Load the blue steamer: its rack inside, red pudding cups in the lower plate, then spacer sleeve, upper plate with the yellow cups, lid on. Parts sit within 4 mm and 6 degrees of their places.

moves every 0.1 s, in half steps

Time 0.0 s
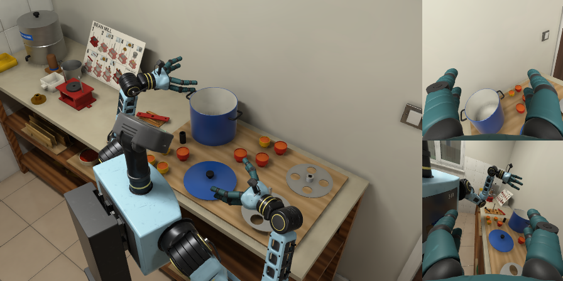C542 R512736469438510578573473562112t519434631i519566631m481566631r481434631e530796393 L472721591587511549545526414112t519566631i519434631m481434631r481566631e405789567

R499500498 L499498498
R499496498 L499494498
R499486498e500488500 L498486497e500488500
R498472497e500474500 L498474497e502476499
R498458497e500458500 L498458497e501460497
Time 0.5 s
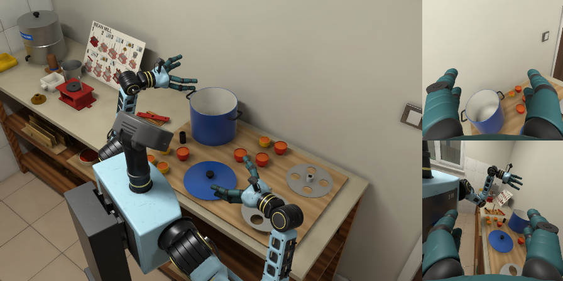C542 R512733469438510578573473562112t519434631i519566631m481566631r481434631e530795393 L472718591587511549545525414112t519566631i519434631m481434631r481566631e405787567

R498446497e503448501 L496444498e499446503
R498436497e508440502 L497434499e497436507
R499438498e507440503 L499438498e498438504
R499440498e504442502 L499440498e498440504
R499444498e501444502 L498444497e498444501
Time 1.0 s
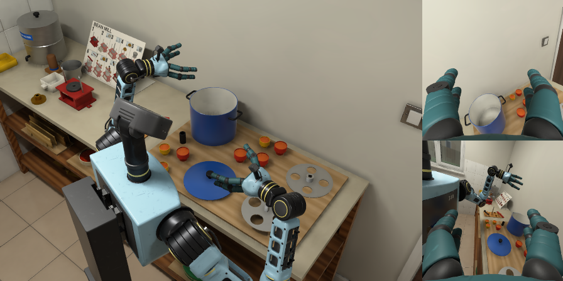C542 R512720469438510577573473562112t519434631i519566631m481566631r481434631e531783393 L472706591587511549545525414112t519566631i519434631m481434631r481566631e405774568

R498448497e500448500 L498446497e502448499
R498448497e500448500 L498448497e502450499
R498448497e500448500 L499446498e500448500
R499446498e500446500 L499446498e500446500
R499446498e500446500 L499446498e500448500
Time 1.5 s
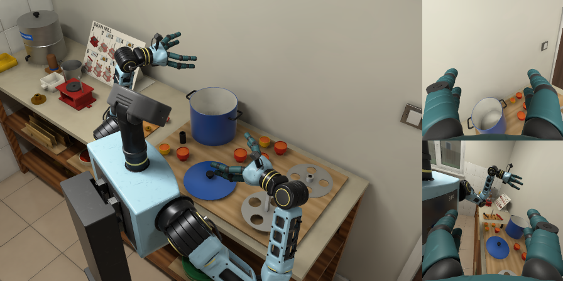C542 R512709469438510577573473562112t519434631i519566631m481566631r481434631e531772393 L472695591587511549545525414112t519566631i519434631m481434631r481566631e405763568

R497448499e498448501 L498448497e501450497
R498446497e500446500 L498446497e500448500
R498448497e498448501 L498446497e500448500
R498448497e500448500 L498446497e500448500
R499452498e497452499 L498450497e501452497
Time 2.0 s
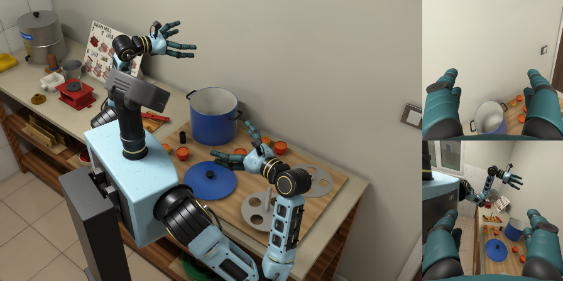C542 R512698469438510577573473562112t519434631i519566631m481566631r481434631e531760393 L472684591587511549545525414112t519566631i519434631m481434631r481566631e405752568

R499458498e492456498 L499458498e502462492
R499472498e492468498 L499472498e503474491
hold
hold
hold
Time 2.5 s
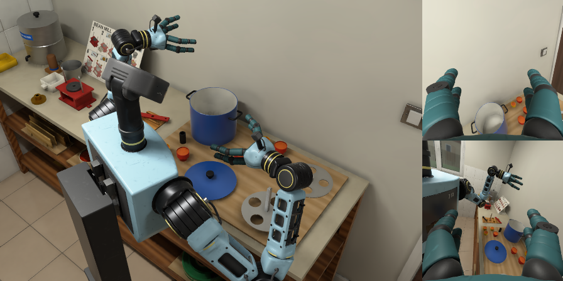C542 R512694469438510577573473562112t519434631i519566631m481566631r481434631e529755393 L472679591587511549545525414112t519566631i519434631m481434631r481566631e405747567

hold
B500500496
B501501488
B501503477
R498498497 B501505467
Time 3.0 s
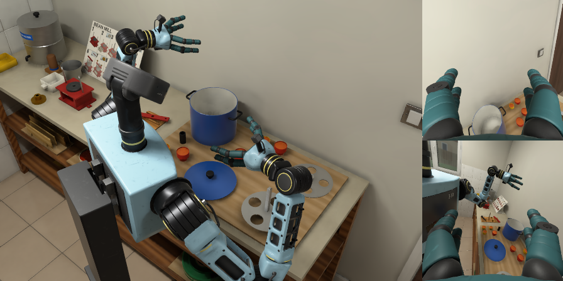C542 R513694467441510580576473559112t519434631i519566631m481566631r481434631e528754390 L478679590589511545541526412112t519566631i519434631m481434631r481566631e409747568

B502506457
B503506448
B503507440
B503508433
B503509427
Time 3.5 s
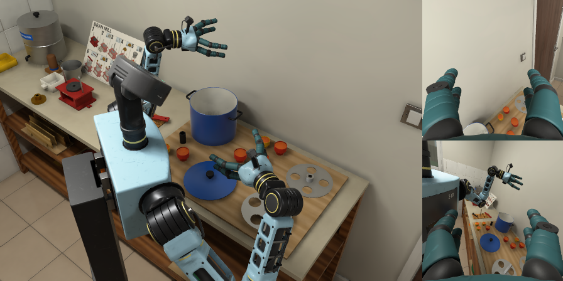C542 R513694454459510591586473542112t519434631i519566631m481566631r481434631e513754377 L505679582596511526522525406112t519566631i519434631m481434631r481566631e431747575

B504509423
B504510419
B504510417
B504510416
B504510417
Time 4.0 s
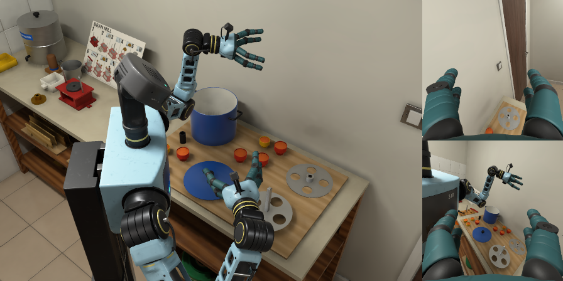C542 R510694436487510599595473515112t519434631i519566631m481566631r481434631e487754363 L539679561599511496494525404112t519566631i519434631m481434631r481566631e466747576

B504510418
B504509422
B504509426
L496498499 B503508432
B503507439
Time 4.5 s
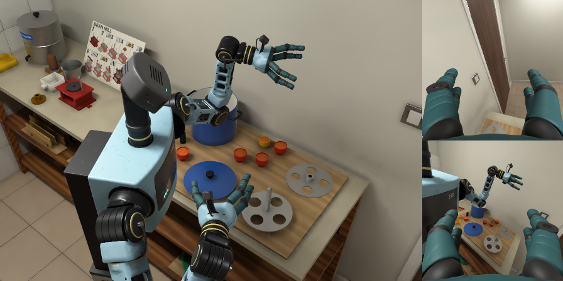C542 R502694422514510598596473489112t519434631i519566631m481566631r481434631e460754357 L564679534595511470468525409112t519566631i519434631m481434631r481566631e498747568

B503506448
B502506457
B501504466
B501503476
B501502486
